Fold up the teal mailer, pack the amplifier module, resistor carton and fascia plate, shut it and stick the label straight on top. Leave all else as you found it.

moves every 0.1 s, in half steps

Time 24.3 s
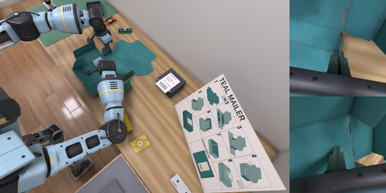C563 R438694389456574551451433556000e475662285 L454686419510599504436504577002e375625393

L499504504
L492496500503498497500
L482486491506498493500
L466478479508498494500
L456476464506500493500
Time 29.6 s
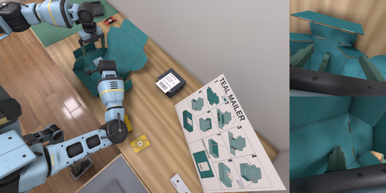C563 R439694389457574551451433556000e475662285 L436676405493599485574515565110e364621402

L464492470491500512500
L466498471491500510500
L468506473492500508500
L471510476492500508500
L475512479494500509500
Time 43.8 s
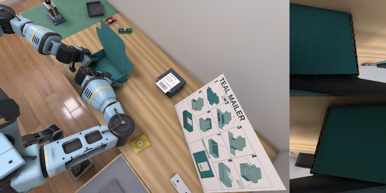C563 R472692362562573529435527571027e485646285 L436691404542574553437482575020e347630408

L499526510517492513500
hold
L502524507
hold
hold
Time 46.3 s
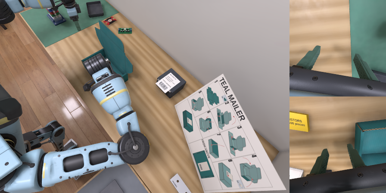C563 R471671340515598510427505568046e496632267 L404678459500600500466500594082e344618410

R500500500
hold
B501500499
B507502492
B520506478
B534511462
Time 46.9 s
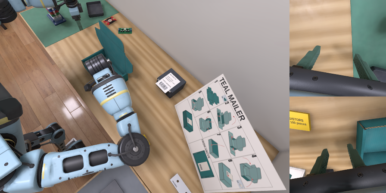C563 R474670339516598509429505570046e498632266 L410677460500600501468499595082e349618414

B546514449
B553515441
B555515439
B551514443
B542512452
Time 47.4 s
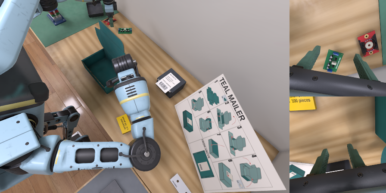C563 R499671339517598506445505583046e506632262 L461678471500600500489500599082e391618437

B529509466
B514504483
hold
hold
hold
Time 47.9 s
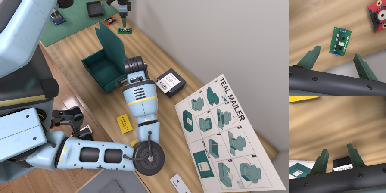C563 R505671337517598505450505587046e508632260 L476677471500600500495500600082e405618442

hold
hold
hold
hold
L500520504
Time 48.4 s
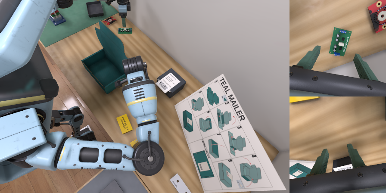C563 R505671337517598505450505587046e508632260 L476677471500600500495500600082e405618442

L502542510
L502554510
L502550506
L500530502
L500510500
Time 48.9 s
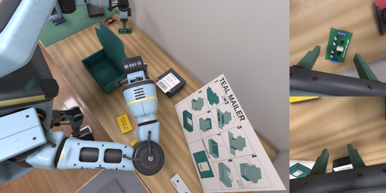C563 R506671337517598504450505587046e508632260 L477689473500600500495500600082e407624440

hold
hold
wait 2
L498500500
L498498500
hold
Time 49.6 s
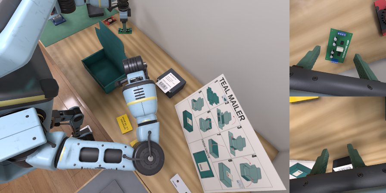C563 R505671337517598505450505587046e508632260 L476688473500600500495500600082e407624441

hold
hold
L500510498
L500520498
L500528500
L500532500
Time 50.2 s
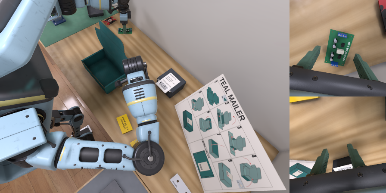C563 R505671337517598505450505587046e508632260 L476693473500600500495500600082e407626440

L500530500
L500524500
L502512500
L500504500
hold
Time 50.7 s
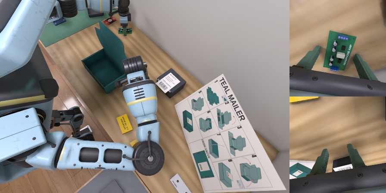C563 R505671337517598505450505587046e508632260 L476697473500600500495500600081e408629439

L500502500500500500479
hold
hold
hold
L500502502500500500492
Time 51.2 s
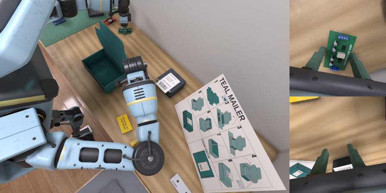C563 R505671337517598505450505587046e508632260 L476697473500600500495500600057e408629439

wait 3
L500502502500500500494
hold
hold
L500496500
L500486500
L500464500
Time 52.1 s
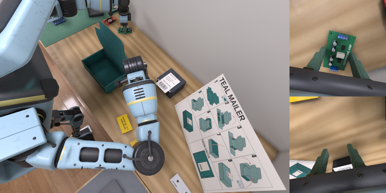C563 R506671337517598504450505587046e508632260 L476695473500600500495500600057e408628439

L500446500
L500444498
L500456500e494470506
L500474500e500480504
hold
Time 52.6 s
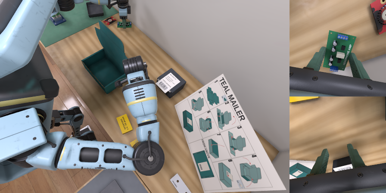C563 R506671337517598505450505587046e508632260 L476684473500600500495500600057e406622441

hold
hold
B496499501
B486498504
B471496508
B457493512
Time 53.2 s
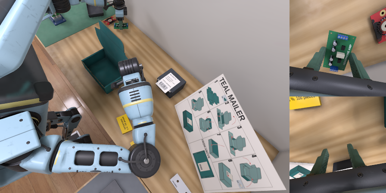C563 R499671335517598504449505586046e504632258 L468685469500600499494501600057e400622438

B447491515
B443490516
B442491516
B447492515
B455493513
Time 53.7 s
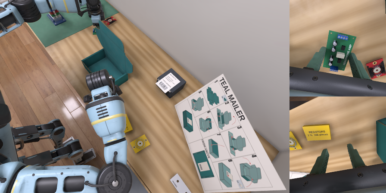C563 R474671321517598506444505583046e484632245 L435684454500600500488500599057e370622419

B467494510
B481497505
hold
hold
hold
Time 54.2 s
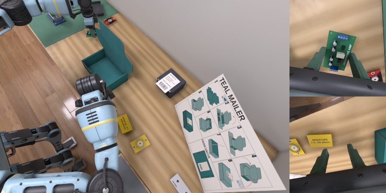C563 R470671318517598506443505582046e478632240 L429684450500600500487500599057e361622412

hold
hold
hold
hold
hold
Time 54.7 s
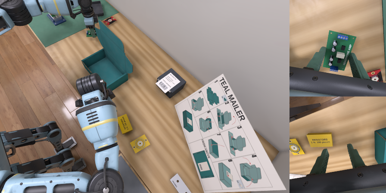C563 R469671318517598506443505582046e478632241 L429684450500600500487500599057e361622413

hold
R504502496498488502506 L493480486500506500500
R508504490496472502513 L485458471500512500500
R515508485494454504500 L474428453500520502500
R519510479492440506506 L467410437500526502500
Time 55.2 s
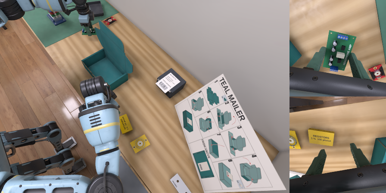C563 R472672315513599506424506565064e478632238 L425673442500600500498500600057e353618416

R523510477492432506500 L465402426500532502500e441450522
R523510475492428506507 L469408421500536502500
R523512475492426506500 L490432407500544502500
R523514475490426508507 L512462392498554502500
R525512475490426506500 L533488379498562500500
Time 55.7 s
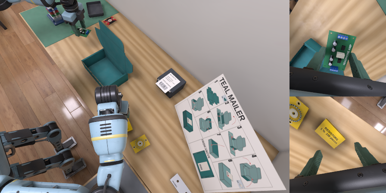C563 R478675309504600504400504503079e478631230 L422655418499600501538499592057e345608419

R525512475492428506500 L543504374498566500500e547496482
R519526477492438506500e499498486 L553522386498558500500e563502475
R515544483494450504500e498504490 L564536403498548500500e571514467
R510554490496470502500 L571562429498532500500e574532463
R506552496498486500500 L570580451498520498500e566538463
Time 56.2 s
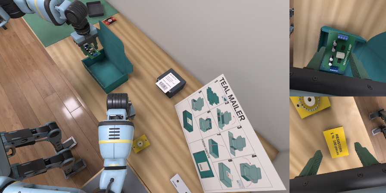C563 R483686304500600500409500459079e478632227 L439666392499600500574501567057e362611412

R502532498500496500500 L549578474500510498500
L524560489
R498500500 L508534498
L502510500500500500500
hold
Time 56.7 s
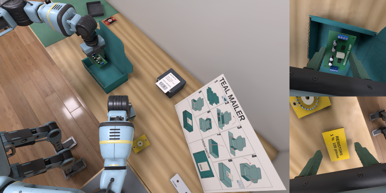C563 R483688304500600500409500459079e477634227 L444677389500600500576500565057e369618408

hold
hold
hold
L500500502
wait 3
L500534500
L500568500
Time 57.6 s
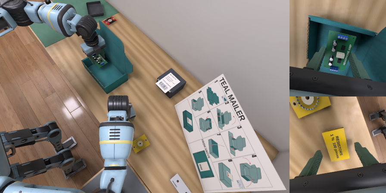C563 R482688304500600500409500459079e477634227 L444679390500600500576500565057e369619408

L500582498
L502572498e502532494
L500552498e500520496
L500530500
L500512500
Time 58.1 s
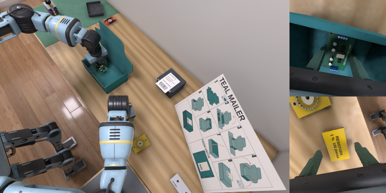C563 R483688304500600500409500459079e477634227 L444695389500600500576500565057e370627406

L500504500500500500515
hold
hold
hold
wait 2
R500508502
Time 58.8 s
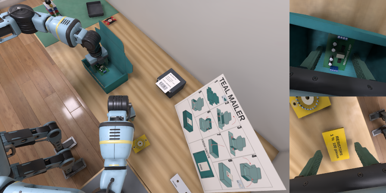C563 R483688304500600500409500459079e477634227 L444696389500600500576500565072e370627406

R502520504
R502530504
R500534504
R500532504
R500524504
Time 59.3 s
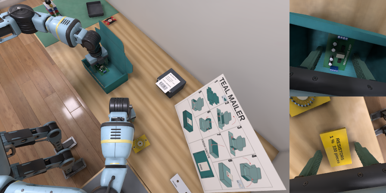C563 R483695305500600500409500459079e477637228 L444696389500600500576500565072e370627406

R500512502
hold
R500502500500500500480
hold
R502502500
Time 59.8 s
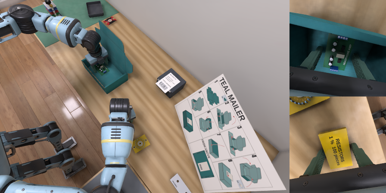C563 R483697306500600500409500459060e477638228 L444696389500600500576500565072e370627406

hold
hold
R500502500500500500493
hold
R500502500500500500496
hold
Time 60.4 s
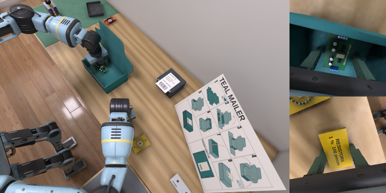C563 R483697306500600500409500458054e477638228 L444696389500600500576500565072e370627406

hold
R500488500 L500480500
R500472502 L500456500
R495444516 L498426500
R487426533500496500500 L488410500
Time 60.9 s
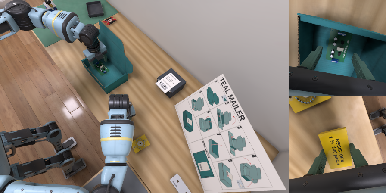C563 R482689308500600500409500458054e477636229 L444684389500600500576500565072e369623407

R477422565500492500500 L464414501500502500500e469452525
R468432593498488500500 L436434499500504500500e446460536
R463440611498486500500 L408458500500504500500e424476545
R461446614500486500500 L390474501500506500500e410488546
R461458616502486500500 L384482499e402492542
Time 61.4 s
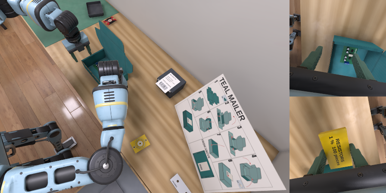C563 R472672334500600499415499448054e478629254 L422671389501600501579499562072e353615417

R461468620502486500500 L390482497498504502500e409492532
R459486622500486500500 L416488498498504502500e429496521
R459500622500486498500 L442494500e449494512
R463512613502486498500 L472496501500502500500e474494505
R470524595502488500500 Le492500502
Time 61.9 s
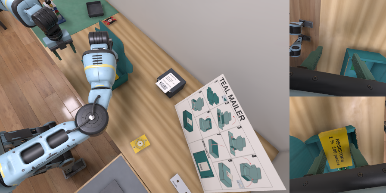C563 R461670365500600499422499437054e465624286 L405668388501600500580499560072e335613422

R481536561502492500500 L500502498
R493538530
R500526508
L500500500
hold
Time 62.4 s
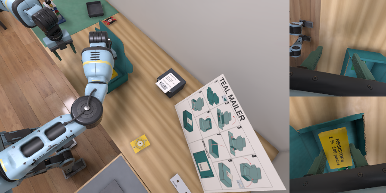C563 R459676371500600500424500435054e459627294 L406668388501600500580499560072e335613422

hold
R500530504500498500500
R500562508
R500580506
R500578502e490532504
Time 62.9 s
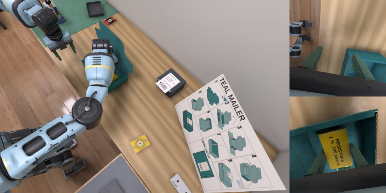C563 R459689372500600500424500435054e457632295 L406668388500600500580500560072e335613422

R500558500
R500530500
R500512500
R500504500500500500515
hold
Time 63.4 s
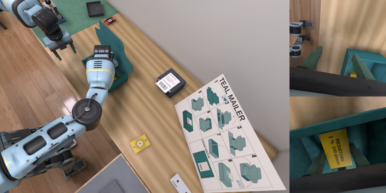C563 R459696372500600500424500435065e456635295 L406668388500600500580500560072e335613422

hold
hold
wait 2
R500476500 L489500514
R500450498 L475500533
R504420494 L460500554
